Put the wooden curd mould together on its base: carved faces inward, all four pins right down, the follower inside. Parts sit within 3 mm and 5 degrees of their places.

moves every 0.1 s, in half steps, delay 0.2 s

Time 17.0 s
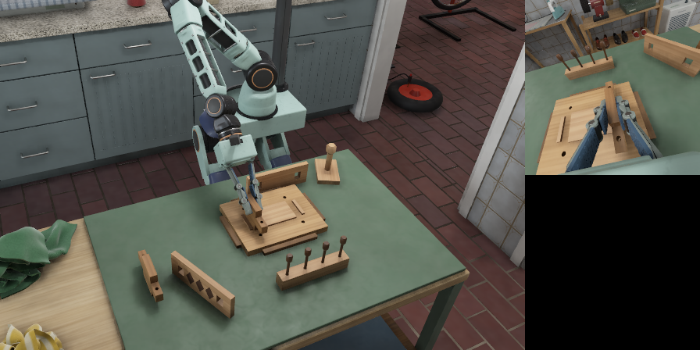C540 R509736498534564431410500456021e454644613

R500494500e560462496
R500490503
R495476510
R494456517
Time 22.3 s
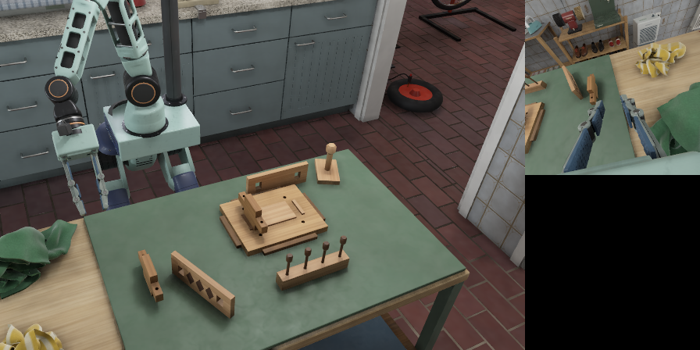C540 R414716472533564431410499456039e407621590

R540508476501500501500
R562512463504500502500
R573514455504500502500
R581518451506500503500
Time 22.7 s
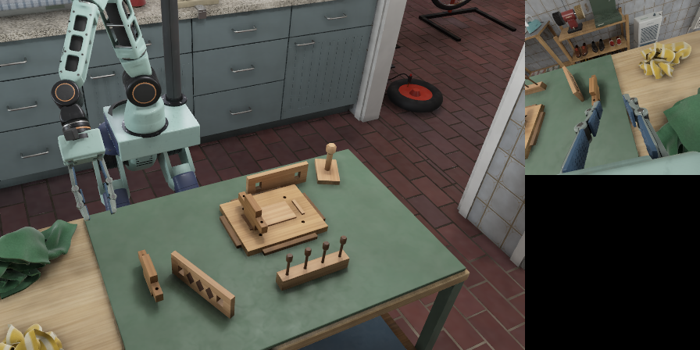C540 R420717468533565432410499456053e405621589

R582520450506500503500
R579520453504502502500
R575520454504502502500
R556518463
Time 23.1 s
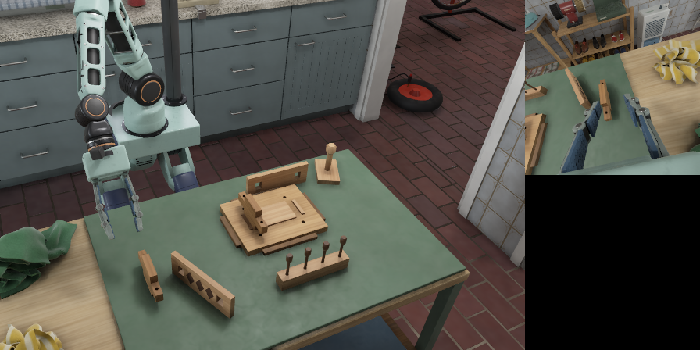C540 R437721457532569435410500456053e403624577

R539518474
R517514486
R506508495
R499502499
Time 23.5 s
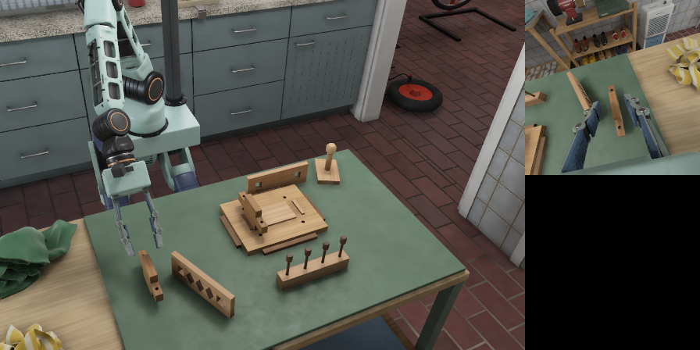C540 R448726450531570436410500457053e409627566

hold
hold
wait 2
R503516494
R506534489
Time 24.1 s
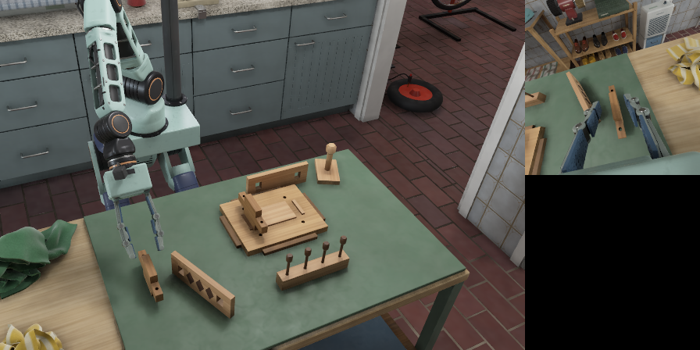C540 R448726450531570435410500457053e409628565

R507546485
R507546485
R507542487
R507532490
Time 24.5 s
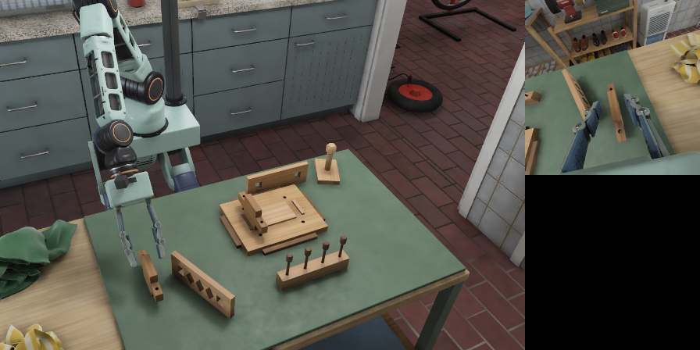C540 R449734447531570436410500457053e405632558

R503518494
R502512496499500499460
R500506497499500499460
R500504500500500500460
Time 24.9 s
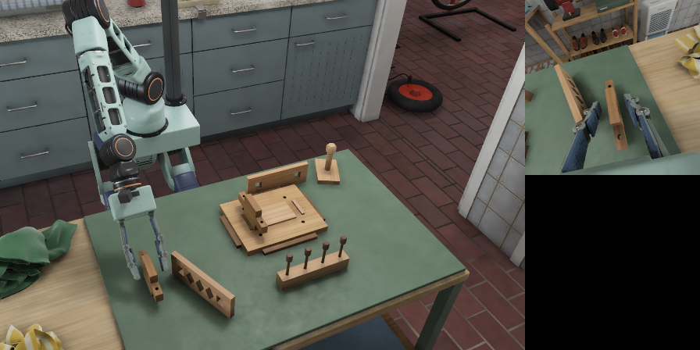C540 R450740445531570436410500457053e402635554

R503500500500498500468
R500500500
R500500500500500500500
R500500500
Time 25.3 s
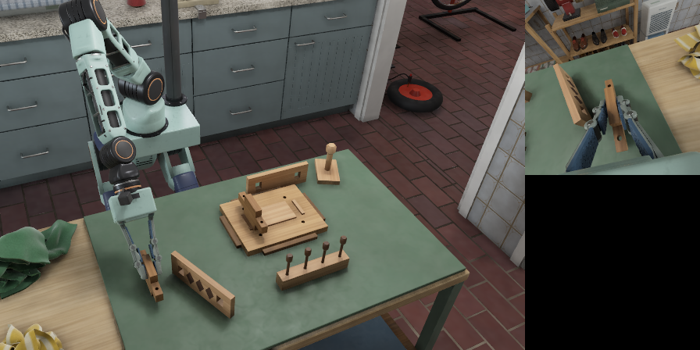C540 R450741445532569435410500456018e400637553

hold
hold
hold
R501476501
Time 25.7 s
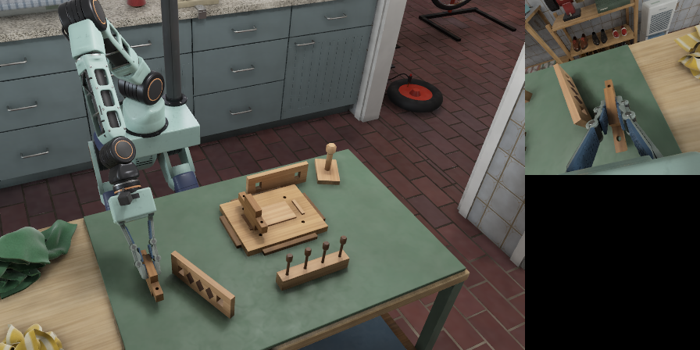C540 R450741445532569435410500456017e400637553

R503450503
R510422510
R518410516501500499500
R533404526
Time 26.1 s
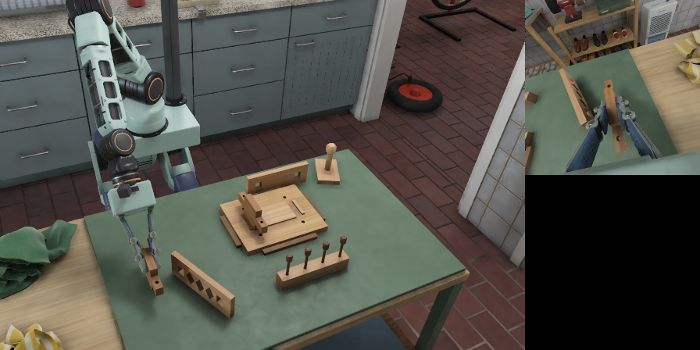C540 R451731446532569435410500456017e408631559

R546412537501500499500
R561428547501500499500
R569448556503500497500
R578466562
